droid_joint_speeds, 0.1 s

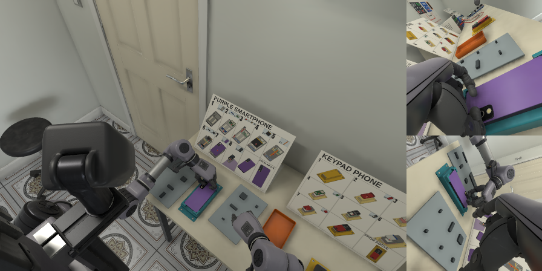R joints 15 25 116 -120 83 106, 482 -161 143, 57 3 -82, 8 99 9, 72, tips 15 -13 123, 26 105 125, 5 44 74, -11 40 66, -27 38 59. L joints 33 5 67 -128 91 105, 562 82 29, 0 -20 -98, -20 96 -20, 8, tips 17 -31 106, 22 -64 110, 5 -44 74, -11 -40 66, -27 -37 60. Torso joints 379. Base. Camera 131 -240 1021, 50 41 -76, 64 -77 1

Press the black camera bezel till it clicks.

[0.01, -0.02, 0.00, -0.01, 0.01, 0.00, 0.26, 0.000, 0.000, 0.000, 0.000, 0.000, 0.000, 0.000, 0.000, 0.000, 0.000, 0.000, 0.000, 0.000, 0.000, 0.000, 0.06, 0.01, 0.09, 0.01, 0.10, 0.11, 0.88, 0.000, 0.000, 0.000, 0.000, 0.000, 0.000, 0.000, 0.000, 0.000, 0.000, 0.000, 0.000, 0.000, 0.000, 0.000, 0.000, 0.000, 0.000, 0.00]
